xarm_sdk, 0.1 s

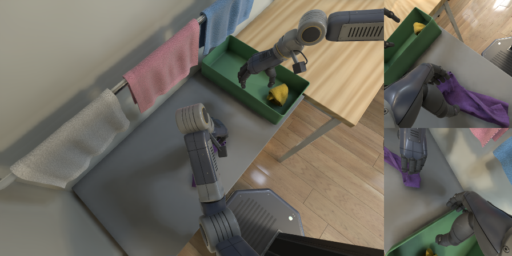R 449 -289 159, -15 -2 -99, 81 57 -14, 73, tips 15 2 124, 21 91 125, 4 91 125, -13 91 122, -27 90 109. L 435 -34 84, -1 27 -96, 21 94 27, 66, tips 15 -6 124, 21 -87 125, 4 -87 125, -13 -87 122, -28 -89 109. Camera 315 171 775, 28 -28 -92, -74 -67 -3
right.set_servo_cartesian([449.2, -288.9, 159.0, -171.9, -3.9, 124.6])
right.set_gripper_position(651)
right.move_thumb(15.0, 2.3, 124.3)
right.move_index(21.3, 90.7, 125.2)
right.move_middle(3.7, 90.9, 125.2)
right.move_ring(-13.0, 91.4, 121.7)
right.move_little(-27.1, 89.8, 108.9)
left.set_servo_cartesian([435.1, -34.3, 83.9, 164.5, -3.6, 168.5])
left.set_gripper_position(581)
left.move_thumb(15.0, -6.5, 124.0)
left.move_index(21.3, -87.2, 125.2)
left.move_middle(3.8, -86.9, 125.0)
left.move_ring(-12.8, -87.4, 121.7)
left.move_little(-27.5, -89.2, 109.2)

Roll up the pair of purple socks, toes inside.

right.set_servo_cartesian([449.3, -289.1, 158.9, -171.9, -4.0, 124.6])
right.set_gripper_position(654)
right.move_thumb(15.0, 2.0, 124.3)
right.move_index(21.3, 90.6, 125.1)
right.move_middle(3.7, 90.4, 125.2)
right.move_ring(-13.0, 90.9, 121.7)
right.move_little(-27.6, 92.6, 107.9)
left.set_servo_cartesian([437.7, -49.9, 82.1, 162.7, -3.6, 166.9])
left.set_gripper_position(566)
left.move_thumb(15.0, -8.0, 124.0)
left.move_index(21.3, -86.2, 125.2)
left.move_middle(3.8, -86.3, 125.0)
left.move_ring(-12.8, -86.9, 121.7)
left.move_little(-27.5, -88.8, 109.4)
